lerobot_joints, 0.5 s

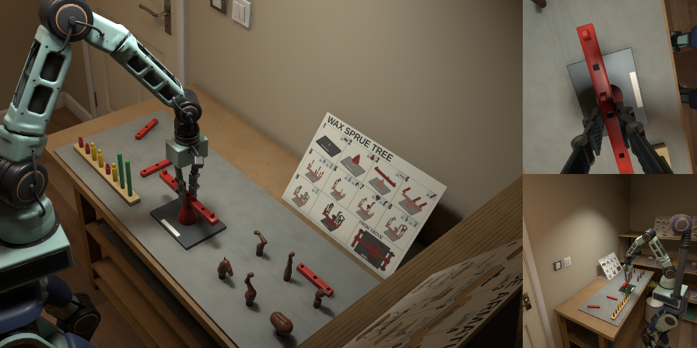R joints -27 27 -30 118 20 40 64, 449 12 122, 0 0 -100, -99 -16 0, 22. Torso joints 370. Base. Camera -69 -1048 1164, 45 63 -63, 85 -53 8
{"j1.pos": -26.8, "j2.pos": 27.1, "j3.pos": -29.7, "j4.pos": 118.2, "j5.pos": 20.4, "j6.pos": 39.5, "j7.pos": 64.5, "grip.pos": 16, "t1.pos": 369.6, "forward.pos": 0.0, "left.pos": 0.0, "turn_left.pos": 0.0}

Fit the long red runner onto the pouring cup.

{"j1.pos": -25.2, "j2.pos": 29.7, "j3.pos": -27.9, "j4.pos": 118.8, "j5.pos": 22.6, "j6.pos": 36.5, "j7.pos": 62.7, "grip.pos": 0, "t1.pos": 369.6, "forward.pos": 0.0, "left.pos": -0.1, "turn_left.pos": 0.0}
